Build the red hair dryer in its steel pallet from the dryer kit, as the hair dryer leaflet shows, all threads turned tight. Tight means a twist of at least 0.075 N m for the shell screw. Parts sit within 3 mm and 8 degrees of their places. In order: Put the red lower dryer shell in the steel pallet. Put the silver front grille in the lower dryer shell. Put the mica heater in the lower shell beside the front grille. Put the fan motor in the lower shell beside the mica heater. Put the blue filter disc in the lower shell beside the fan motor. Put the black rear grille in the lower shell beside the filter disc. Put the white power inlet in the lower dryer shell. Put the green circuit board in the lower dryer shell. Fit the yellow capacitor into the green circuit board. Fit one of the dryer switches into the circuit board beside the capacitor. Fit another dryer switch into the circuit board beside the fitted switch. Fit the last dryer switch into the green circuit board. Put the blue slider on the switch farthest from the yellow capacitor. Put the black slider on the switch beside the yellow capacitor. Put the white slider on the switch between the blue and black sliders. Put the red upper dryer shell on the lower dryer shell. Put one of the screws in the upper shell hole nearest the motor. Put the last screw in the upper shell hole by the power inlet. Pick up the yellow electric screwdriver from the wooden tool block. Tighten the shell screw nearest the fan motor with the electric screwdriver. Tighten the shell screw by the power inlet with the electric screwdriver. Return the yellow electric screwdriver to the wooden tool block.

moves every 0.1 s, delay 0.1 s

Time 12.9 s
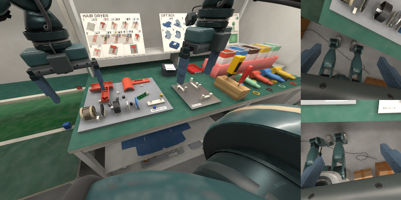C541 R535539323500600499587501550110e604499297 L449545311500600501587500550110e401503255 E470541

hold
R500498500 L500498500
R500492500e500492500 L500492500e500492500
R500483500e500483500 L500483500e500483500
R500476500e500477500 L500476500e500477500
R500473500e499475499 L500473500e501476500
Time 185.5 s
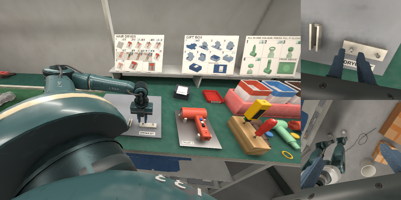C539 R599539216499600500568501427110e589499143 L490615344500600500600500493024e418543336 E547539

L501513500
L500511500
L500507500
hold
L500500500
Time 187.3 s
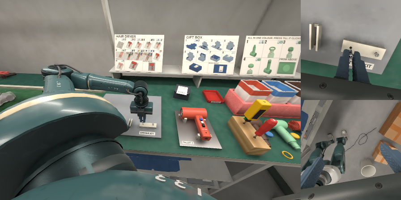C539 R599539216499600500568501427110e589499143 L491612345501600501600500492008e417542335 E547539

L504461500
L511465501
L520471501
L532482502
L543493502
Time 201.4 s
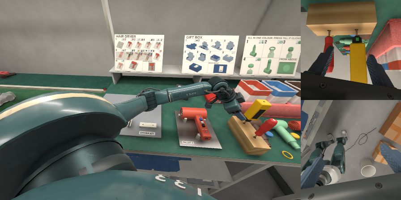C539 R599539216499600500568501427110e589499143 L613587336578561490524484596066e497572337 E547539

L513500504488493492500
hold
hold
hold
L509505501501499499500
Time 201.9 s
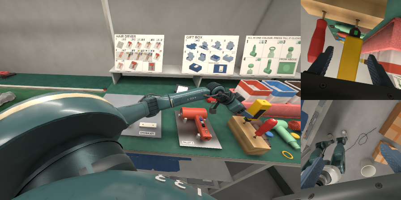C539 R599539216499600500568501427110e589499143 L619587338586550489512501599066e499576334 E547539

L519509501501498499500
L524512499
L524512498
L522512498501500500500
L518510498
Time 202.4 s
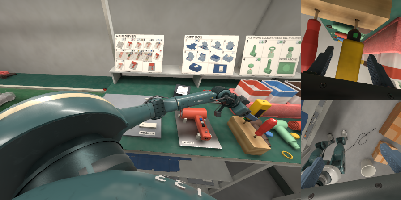C539 R599539216499600500568501427110e589499143 L628592338587549491510500599066e507575330 E547539

L510506499
L503502500
hold
L500500500500500500460
L500500500500500500460
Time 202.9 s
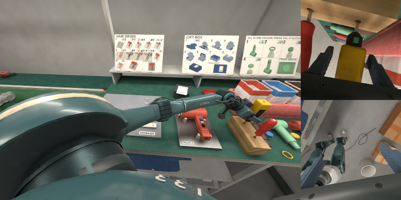C539 R599539216499600500568501427110e589499143 L633594337587549492510499599066e512574326 E547539

L500500500500500500460
L500500500500500500460
L500500500500500500460
L500500500500500500490
L500500500500500500490
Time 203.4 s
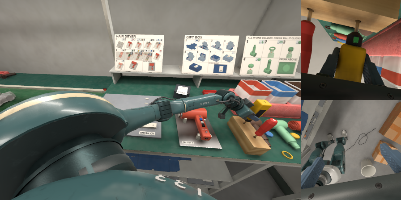C539 R599539216499600500568501427110e589499143 L633594337587549491510499599042e512574326 E547539

L500500500500500500490
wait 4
L500489500
L500476500
L501462500
L500456500
L497455501
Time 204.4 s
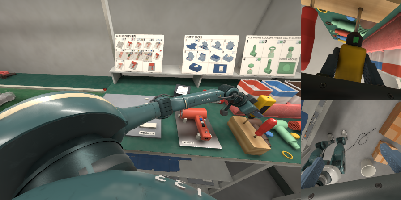C539 R599539216499600500568501427110e589499143 L633586337586549491510499599042e512570328 E547539

L494457502e499487507
L485464503e491493510
L475473504500501500500
L462485507
L454495508499502500500
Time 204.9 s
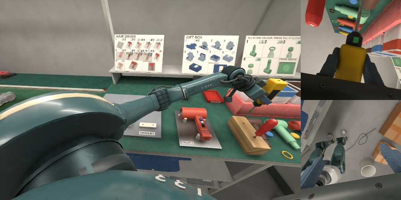C539 R599539216499600500568501427110e589499143 L627567339587549491511499599042e509565334 E547539

L449500509
L447501509500502500500
L445501508500503500500
L445500508500503500500
L449500508
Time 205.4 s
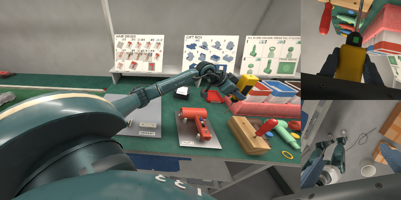C539 R599539216499600500568501427110e589499143 L601565343586549489514499599042e485571343 E547539

L454501508500502500500
L461506507
L469511505499502500500
L480517503
L489518502
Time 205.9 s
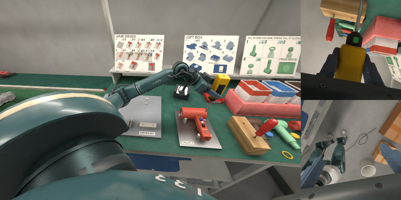C539 R599539216499600500568501427110e589499143 L578568347586549486517499599042e463572345 E547539

L496512501
hold
hold
hold
L499502500
L499505500499500501500
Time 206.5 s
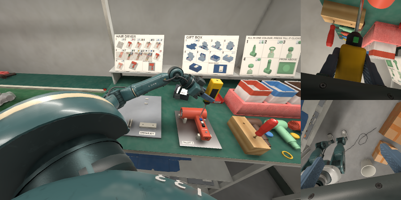C539 R599539216499600500568501427110e589499143 L576573348586549485517499599042e459574344 E547539

L499507500
L500506500
L500506500
L500505500
L499505500
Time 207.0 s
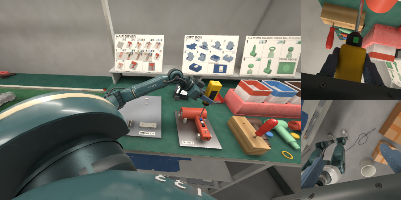C539 R599539216499600500568501427110e589499143 L576576348586549485517500599042e459575343 E547539

L500507500
L500508500
hold
hold
hold
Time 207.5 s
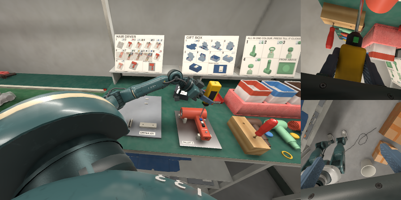C539 R599539216499600500568501427110e589499143 L576576348586549485517500599042e458575344 E547539

L500508500
hold
L500508500
hold
L500508500
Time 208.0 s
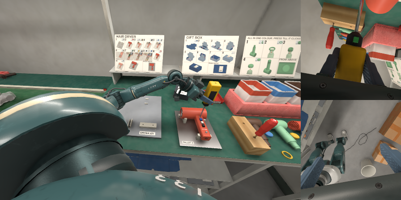C539 R599539216499600500568501427110e589499143 L575576348586549485517500599042e458575344 E547539

L500509500
hold
hold
hold
hold
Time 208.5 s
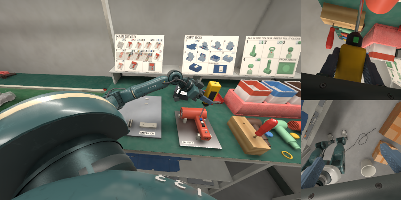C539 R599539216499600500568501427110e589499143 L575576348586548485517499599042e458575344 E547539

L500509500
hold
hold
hold
hold
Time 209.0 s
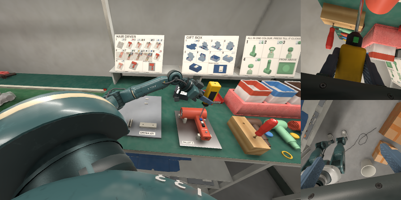C539 R599539216499600500568501427110e589499143 L575577348586548485517499599042e458575343 E547539

hold
hold
hold
L500508500
hold
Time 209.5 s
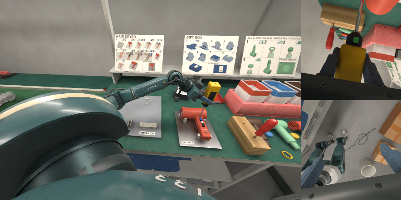C539 R599539216499600500568501427110e589499143 L575577348586548485517500599042e458575343 E547539

hold
hold
hold
hold
hold
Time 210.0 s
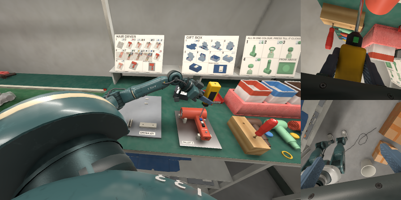C539 R599539216499600500568501427110e589499143 L575577348586549486516500599042e458575343 E547539

hold
hold
hold
hold
hold
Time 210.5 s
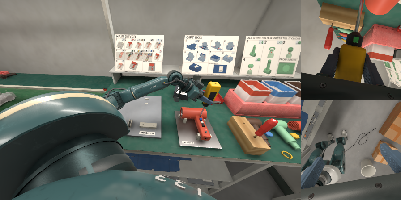C539 R599539216499600500568501427110e589499143 L575577348586549487515500599042e458575343 E547539

hold
hold
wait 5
L500505499
L500502499
L500501499
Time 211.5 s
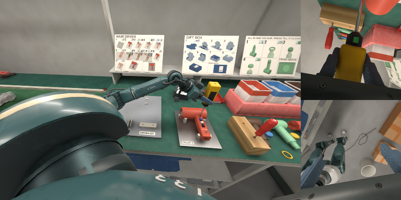C539 R599539216499600500568501427110e589499143 L575577348586549486516500599042e458575343 E547539

L500500499500501501500
L500500500500498501500
L500499500500495501500
L499498500500495501500
L499497500500496500500
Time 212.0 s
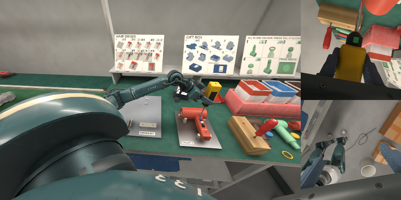C539 R599539216499600500568501427110e589499143 L576577348586549490511500599042e458575343 E547539

L499495500
L500492499
L500485498500500500500
L500478493
L499475483500501500500
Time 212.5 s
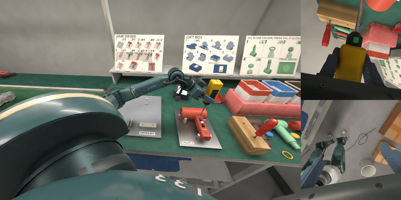C539 R599539216499600500568501427110e589499143 L575572347586550492509500600042e458574344 E547539

L497479471500503500500
L497487462500504499500
L497496459500505499500
L497504461500505500500
L497510467
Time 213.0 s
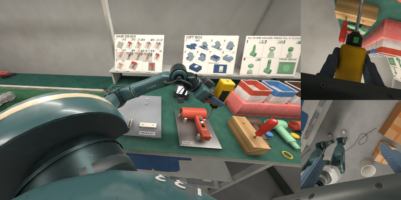C539 R599539216499600500568501427110e589499143 L574566330586549487515500599042e460572345 E547539

L498514478500502500500
L499515488
L499511495
hold
hold
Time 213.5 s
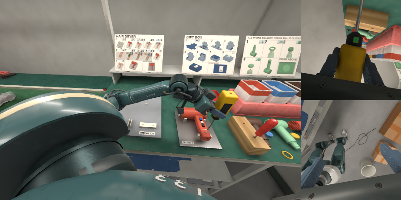C539 R599539216499600500568501427110e589499143 L573572322585550485517500598042e459576343 E547539

hold
L500502500
L500506501499500499500
L500508500
L499507500
L499506500
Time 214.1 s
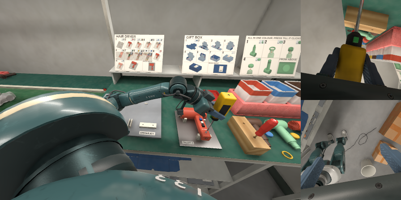C539 R599539216499600500568501427110e589499143 L573574322586549485517500598042e458577342 E547539

L500505500
L500505500
L500507500
L500508500
hold
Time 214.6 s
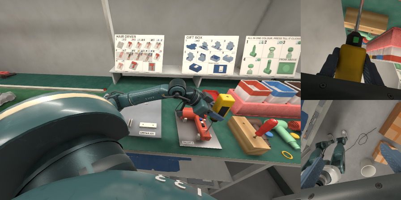C539 R599539216499600500568501427110e589499143 L573576322586548485517500598042e457578342 E547539

hold
hold
L501509500
hold
hold
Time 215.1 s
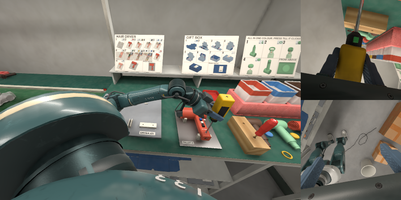C539 R599539216499600500568501427110e589499143 L573576322586548485517500598042e457578342 E547539

hold
hold
L501509500
hold
hold
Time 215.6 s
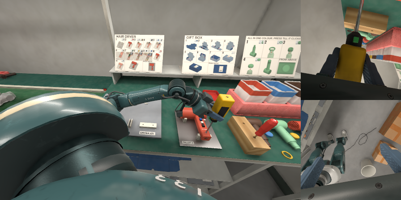C539 R599539216499600500568501427110e589499143 L573576322586548485517500598042e457578342 E547539

hold
L501509500
hold
hold
L501509500
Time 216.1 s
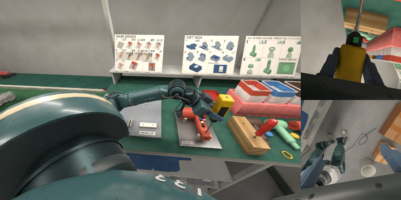C539 R599539216499600500568501427110e589499143 L573576322586548485517500598042e457578342 E547539

hold
hold
hold
hold
hold
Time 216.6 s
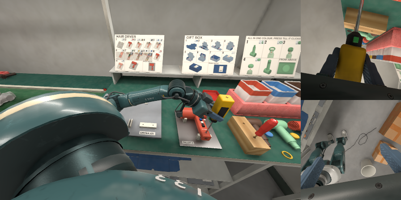C539 R599539216499600500568501427110e589499143 L573577322586548485517500598042e457578342 E547539

hold
hold
hold
hold
hold
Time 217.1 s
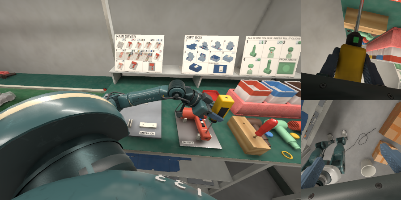C539 R599539216499600500568501427110e589499143 L573577322586548485517500598042e456578341 E547539

hold
hold
hold
hold
hold
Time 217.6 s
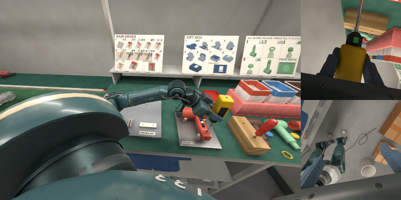C539 R599539216499600500568501427110e589499143 L573577322586548485517500599042e457578341 E547539

hold
hold
hold
hold
hold
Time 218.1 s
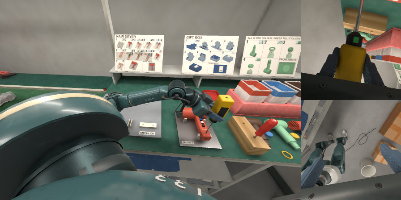C539 R599539216499600500568501427110e589499143 L573577322586548486516500599042e457579341 E547539

hold
hold
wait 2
L500504499
L500502499
L500501499
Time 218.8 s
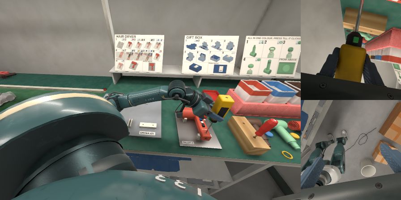C539 R599539216499600500568501427110e589499143 L573577322587548486516500599042e457579341 E547539

L500500499
L500500500500498501500
L500499500500495501500
L500498500500495500500
L500497500500496500500
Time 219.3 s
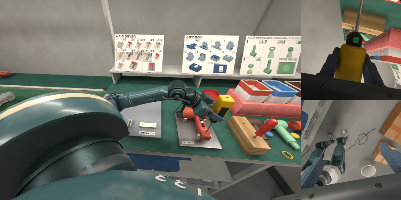C539 R599539216499600500568501427110e589499143 L573577322586549489513500599042e457579341 E547539

L500495500
L500493500
L499490500
L500488500
L505485501
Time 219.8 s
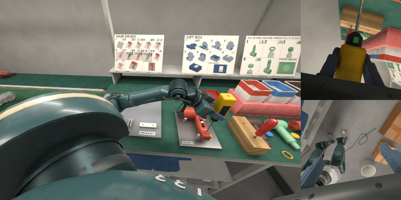C539 R599539216499600500568501427110e589499143 L573574322587549492509500600042e458579341 E547539

L512483503
L523486506
L534490509
L544494511
L550497513
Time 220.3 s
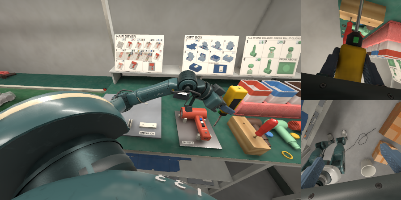C539 R599539216499600500568501427110e589499143 L582568325586549492509500600042e470577343 E547539

L552499513501501499500
L552500514
L552500514
L552499513
L548499512
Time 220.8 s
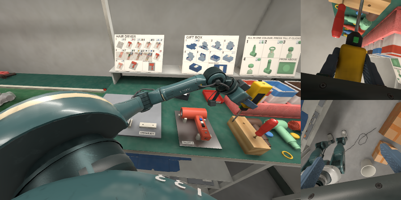C539 R599539216499600500568501427110e589499143 L610567332586549490511500599042e494573339 E547539

L542501511
L534507510
L527514508
L517518505
L509518503
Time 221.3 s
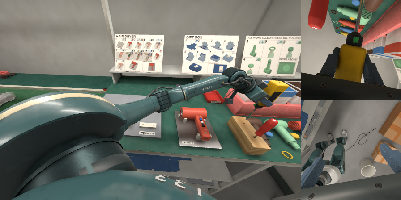C539 R599539216499600500568501427110e589499143 L631570337586549491511500599042e512566331 E547539

L502512501500500499500
hold
hold
hold
L500504500501500500500
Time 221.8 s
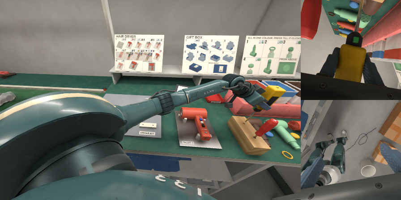C539 R599539216499600500568501427110e589499143 L633576337587549491511500599042e513567329 E547539

L500509500
L499513500
L499515500
L499520500
L500524500
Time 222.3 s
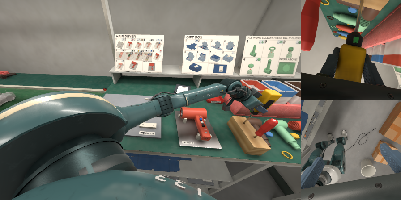C539 R599539216499600500568501427110e589499143 L633582338587549491511499599042e513569328 E547539

L500525500
L500523500
L499517499
L499510499
L500504500
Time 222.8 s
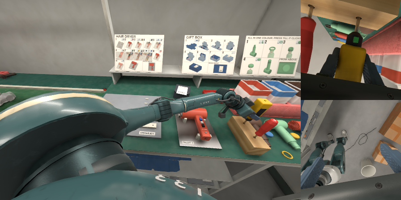C539 R599539216499600500568501427110e589499143 L633593337587549491511499599042e512574326 E547539

L500501500
hold
hold
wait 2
L500499500500500500522
hold
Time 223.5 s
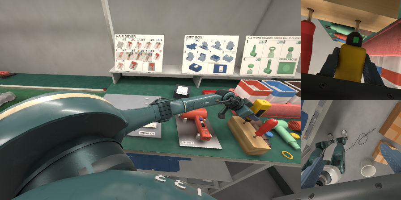C539 R599539216499600500568501427110e589499143 L633594337587549491511499599042e512575326 E547539

hold
hold
hold
hold
L495498500
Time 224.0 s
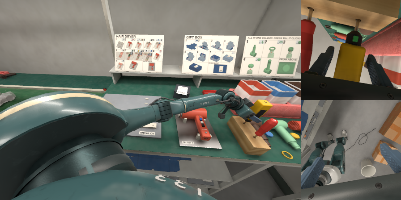C539 R599539216499600500568501427110e589499143 L633594338587549491511499599064e512574326 E547539

L487494501
L478488502
L472485504
L469483503
L468482503
